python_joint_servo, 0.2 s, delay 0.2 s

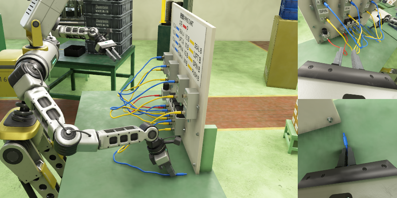R joints 46 45 -49 75 -131 61 23, 593 -340 15, 47 0 -88, 0 -100 0, 5. L joints 76 110 -75 122 -43 43 -52, 379 339 281, 61 -60 -52, -71 -71 -1, 25. Torso joints 412. Base. Camera 383 -1331 758, 10 91 -39, 99 -9 3
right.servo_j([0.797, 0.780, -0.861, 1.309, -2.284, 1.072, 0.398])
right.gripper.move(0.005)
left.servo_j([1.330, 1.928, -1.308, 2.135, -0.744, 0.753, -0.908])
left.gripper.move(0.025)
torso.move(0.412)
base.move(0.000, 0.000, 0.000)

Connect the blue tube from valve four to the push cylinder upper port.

right.servo_j([0.839, 0.870, -0.826, 1.484, -2.236, 1.213, 0.451])
right.gripper.move(0.000)
